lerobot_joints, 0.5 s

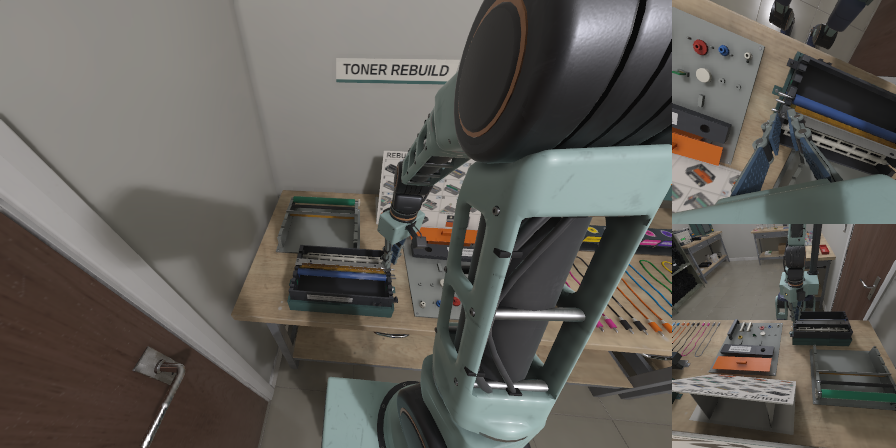R joints -20 15 -20 124 7 42 -40, 408 14 1022, 0 -1 -100, -59 80 0, 15. Torso joints 423. Base. Camera 1 142 1562, 71 6 -70, 8 -100 0
{"j1.pos": -20.3, "j2.pos": 14.6, "j3.pos": -20.0, "j4.pos": 124.1, "j5.pos": 6.8, "j6.pos": 42.5, "j7.pos": -40.5, "grip.pos": 11, "t1.pos": 422.7, "forward.pos": 0.0, "left.pos": 0.0, "turn_left.pos": 0.0}

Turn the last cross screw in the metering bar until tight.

{"j1.pos": -8.5, "j2.pos": 14.6, "j3.pos": -6.8, "j4.pos": 124.5, "j5.pos": 2.0, "j6.pos": 41.1, "j7.pos": -104.6, "grip.pos": 11, "t1.pos": 422.7, "forward.pos": -0.1, "left.pos": 0.0, "turn_left.pos": 0.0}
